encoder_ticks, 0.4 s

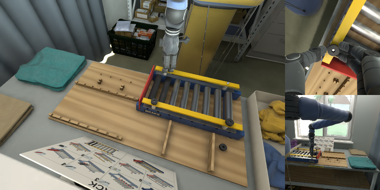R joints 93 49 -114 131 -72 -13 151, 527 -243 136, 0 0 -100, 95 32 0, 28, tips 0 -26 177, 15 24 177, -15 25 178. Torso joints 824. Base. Camera 1105 -225 653, -57 -14 -81, -24 97 0
3105,2606,747,3540,1227,1901,3766,28,0,-26,177,15,24,177,-15,25,178,824,0,0,2048

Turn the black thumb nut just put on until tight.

3119,2603,725,3538,1244,1901,3294,30,0,-26,177,15,26,178,-15,25,178,826,0,0,2048
